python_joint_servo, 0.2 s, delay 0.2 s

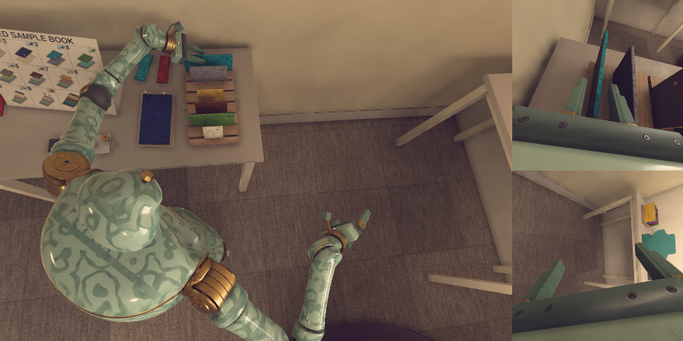R joints -21 70 36 128 -159 71 -54, 478 -488 204, 82 -21 -53, 46 -30 84, 110. L joints 65 40 -39 53 -101 72 -78, 691 324 120, 55 -62 -56, -74 -67 1, 34. Torso joints 335. Base. Camera 166 -213 1102, 27 8 -96, 59 -80 10
right.servo_j([-0.369, 1.226, 0.620, 2.232, -2.780, 1.244, -0.944])
right.gripper.move(0.110)
left.servo_j([1.134, 0.703, -0.684, 0.932, -1.760, 1.249, -1.354])
left.gripper.move(0.034)
torso.move(0.335)
base.move(0.000, 0.000, 0.000)

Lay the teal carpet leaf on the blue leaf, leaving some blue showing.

left.servo_j([1.134, 0.705, -0.684, 0.934, -1.760, 1.251, -1.353])
left.gripper.move(0.000)
